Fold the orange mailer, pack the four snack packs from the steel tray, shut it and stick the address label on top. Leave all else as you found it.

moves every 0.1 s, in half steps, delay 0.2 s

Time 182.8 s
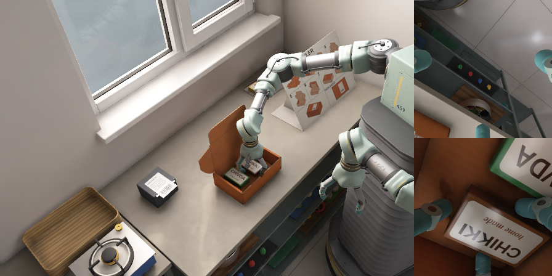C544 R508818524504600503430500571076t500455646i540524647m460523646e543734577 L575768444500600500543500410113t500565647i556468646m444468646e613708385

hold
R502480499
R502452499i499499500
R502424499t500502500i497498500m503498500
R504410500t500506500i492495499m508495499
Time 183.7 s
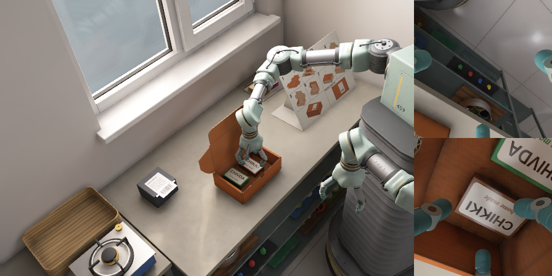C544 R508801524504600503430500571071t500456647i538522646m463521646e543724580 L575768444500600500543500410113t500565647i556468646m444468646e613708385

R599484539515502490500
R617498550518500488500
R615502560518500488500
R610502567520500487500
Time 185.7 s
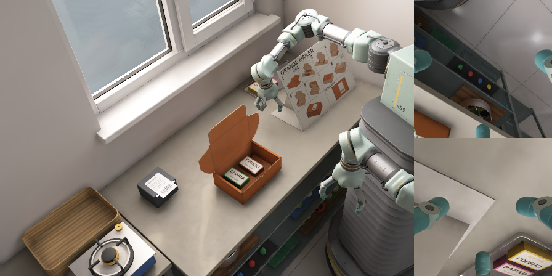C544 R533802607516597521433495574076t500454646i540523647m461522646e582718630 L575768444500600500543500410113t500565647i556468646m444468646e614708385

R500502628488502511500
R505504630486502512500
R509502629486502512500
R515502631486502512500
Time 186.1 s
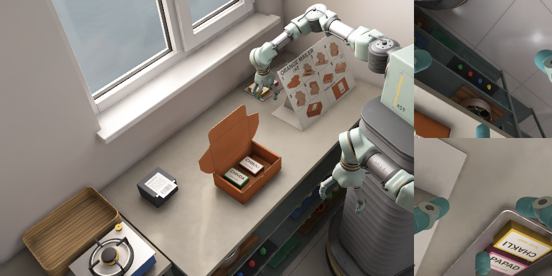C544 R532803629510599513434497575076t500454646i540523647m461522646e591717635 L575768444500600500543500410113t500565647i556468646m444468646e614708385

R518502629486500512500
R523502629486500512500
R520500603489500508500
R513496561
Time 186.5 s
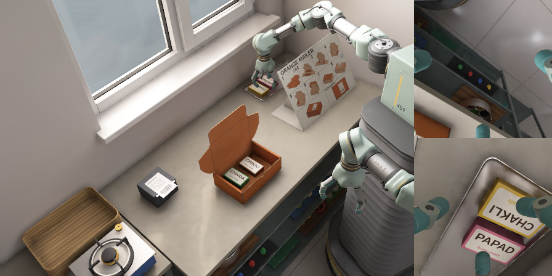C544 R534804652503600504435499576076t500454646i540523646m461522646e596716637 L575768444500600500543500410113t500565647i556468646m444468646e614708385

R504496520499500503500
R503496501
R504496498
hold
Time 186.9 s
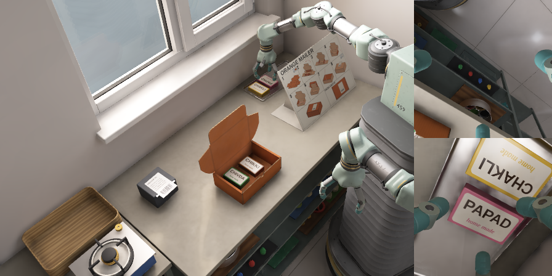C544 R536804663500600500435501576076t500454646i540523646m461522646e595717636 L575768444500600500543500410113t500565647i556468646m444468646e614709385

hold
R517522511500498500500
R528546519
R528562519
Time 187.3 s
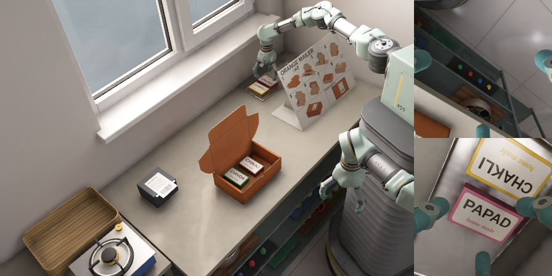C544 R536804663500600500435500576076t500454646i540523646m461522646e595716637 L575768444500600500543500410113t500565647i556468646m444468646e614709385

R516556509
R506540503
R504522500
R504508498
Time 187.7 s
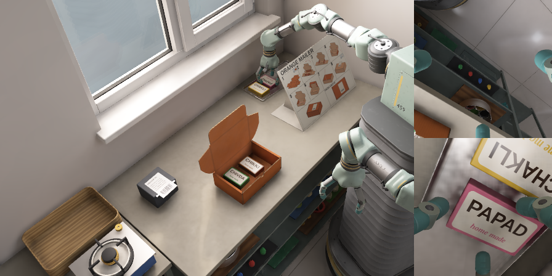C544 R540816666500600500435500576076t500454646i540523646m461522646e591719635 L575768444500600500543500410113t500565647i556468646m444468646e614709385

R504500498
hold
Rt500504500i496498500m503498500
Rt500512500i490495500m509495500
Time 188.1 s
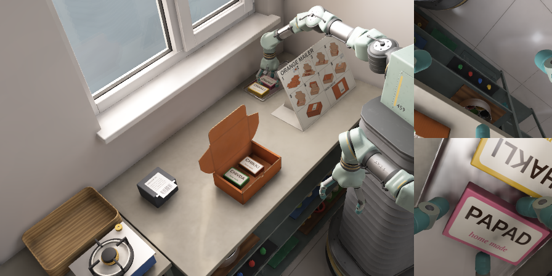C544 R540817666500600500435500576076t500454646i540523647m461522646e590719634 L575768444500600500543500410113t500565647i556468646m444468646e614709385

Rt500504500i495498500m505498500
Rt500506499i491495498m509495498
Rt500509497i486492496m514492496
hold
hold
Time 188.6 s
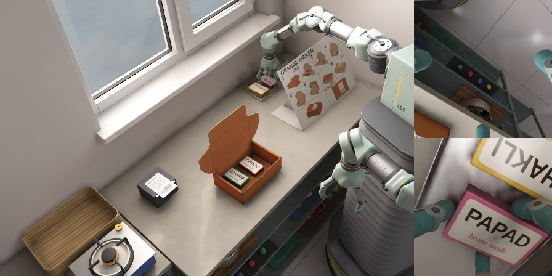C544 R540817666500600500435500576065t500460647i535520647m465520646e590719634 L575768444500600500543500410113t500565647i556468646m444468646e614709385

Rm513494497
R504494498t500507499
R504484498i486494497
R503472496
R503458496
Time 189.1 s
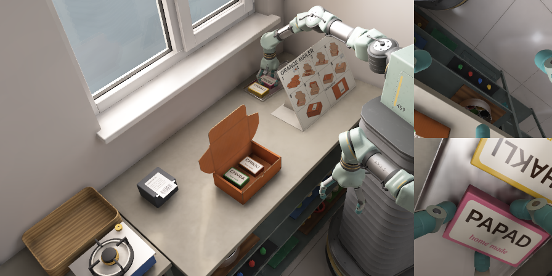C544 R540817666500600500435500576062t500462646i535519646m466519646e590719634 L575768444500600500543500410113t500565647i556468646m444468646e614709385

R501454497
R502464499
Rm514495497
hold
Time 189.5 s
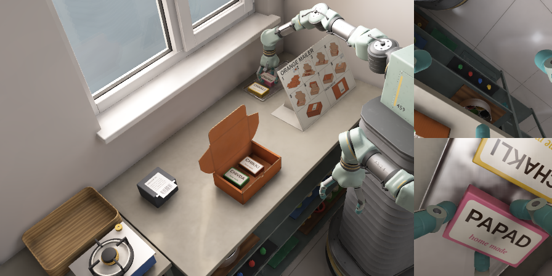C544 R540812666500600500435500576062t500462646i534519646m466518646e594718636 L575768444500600500543500410113t500565647i556468646m444468646e614708385

hold
R485472465501500497500
R468446433502498495500
R454424404503498494500
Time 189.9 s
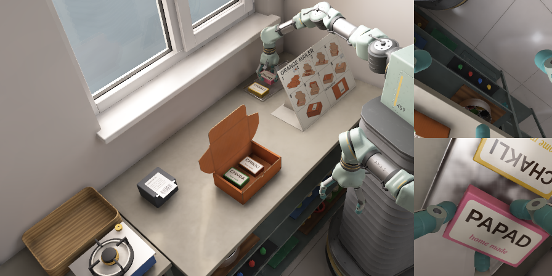C544 R540810666500600500435500576062t500462646i534519646m466519646e595717636 L575768444500600500543500410113t500565647i556468646m444468646e614709385

R454420400505498493500
R459422397505500493500
R465424394505500493500i486495496m514496497
R470428391505500493500
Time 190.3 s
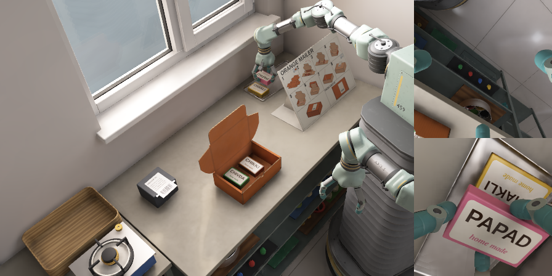C544 R533800652504600502434501575062t500462646i534519646m466519646e595715637 L575768444500600500543500410113t500565647i556468646m444468646e614709385

R475430388503500494500
R483432386503500494500
R488434383503500494500
R497438378503498494500
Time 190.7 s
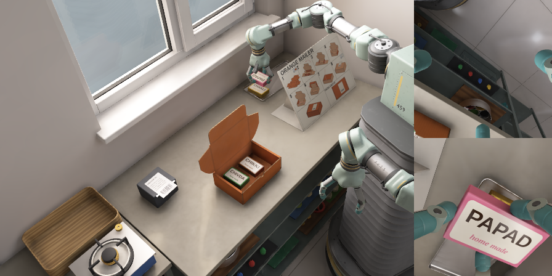C544 R527788634508600505434501575062t500462646i535519646m466519646e592715635 L575768444500600500543500410113t500565647i556468646m444468646e614708385

R503444377503500494500i485496497
R511450378503500494500
R516454375503500494500
R522462374502498495500e448496467 Le497502504
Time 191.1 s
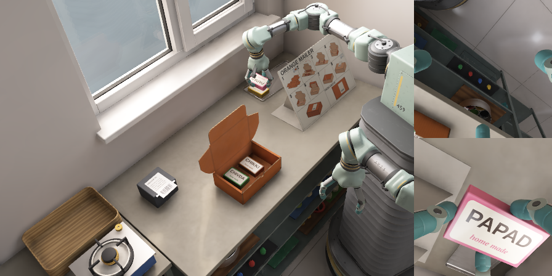C544 R525777613511599507433502575062t500462646i534519646m466519646e586715632 L575768444500600500543500410113t500565647i556468646m444468646e614708385

R528468373502498495500e446492464 Le497502504
R533476373e447492461
R537482372e442494457 Le500504500
R537490372499500498500e441498450
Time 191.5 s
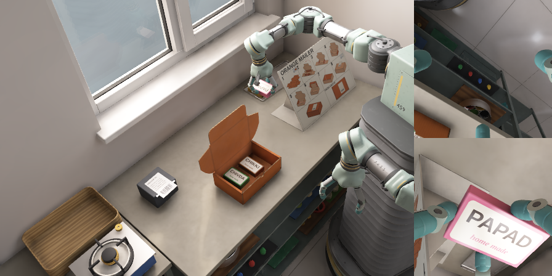C544 R528770591514599509433503574062t500463646i534520646m466519646e577714627 L575768444500600500543500410113t500565647i556468646m444468646e614708385

R535496373e437496443
R532506371
R525514370498498501500i485495496m515496496
R514524371497498504500
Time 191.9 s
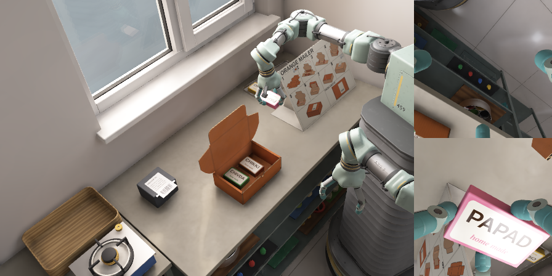C544 R535769566516598510433503574062t500463646i534520646m466519646e565713617 L575768444500600500543500410113t500565647i556468646m444468646e614708385

R500530375496498505500
R479536379494498506500
R461540387493498508500
R439542397494498510500i484495496
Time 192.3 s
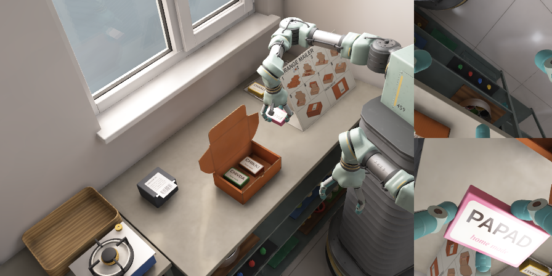C544 R537773547514599509432503573062t500463646i534520646m466520646e556714606 L575768444500600500543500410113t500565647i556468646m444468646e613708385

R424542407494498510500
R410540419494498510500
R402538430492498511500t500505499
R394534440492500511500
